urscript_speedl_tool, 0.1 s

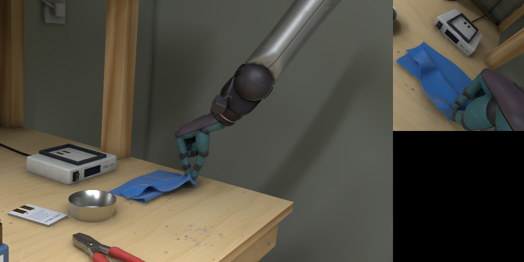R 15 321 989, 0 100 0, -90 0 43, 0, tips 14 37 125, 17 51 125, 6 45 63, -10 43 56, -22 42 51. Camera 360, 2 23 97, 100 -9 0

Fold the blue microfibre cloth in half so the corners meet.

speedl(in_tool([-0.010, 0.022, -0.037, 0.01, 0.00, 0.30]), a=5)
rq_move(253)
set_thumb([0.000, 0.000, 0.000])
set_index([0.000, 0.000, 0.000])
set_middle([0.000, 0.000, 0.000])
set_ring([0.000, 0.000, 0.000])
set_little([0.000, 0.000, 0.000])
